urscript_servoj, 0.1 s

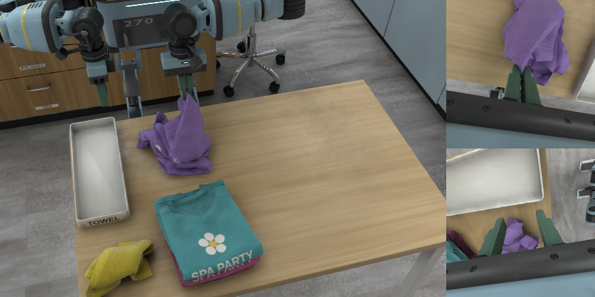R joints 139 49 -92 127 95 -89 -12, 439 -188 928, 17 0 -99, -99 0 -17, 48. L joints 137 19 -90 102 -87 90 83, 499 32 944, 20 0 -98, 0 -100 0, 4. Torso joints 318. Base. Camera 1471 -112 1828, -64 16 -75, 24 97 1
servoj([2.4309, 0.8511, -1.6111, 2.2133, 1.6588, -1.5609, -0.2146]) # right
rq_move(144) # right
servoj([2.3962, 0.3385, -1.5701, 1.7889, -1.5232, 1.5727, 1.4484]) # left
rq_move(246) # left
set_torso([0.318])
set_base([0.000, 0.000, 0.0000])

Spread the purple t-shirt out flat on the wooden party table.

servoj([2.3960, 0.3378, -1.5712, 1.7884, -1.5244, 1.5730, 1.4489]) # left
rq_move(251) # left
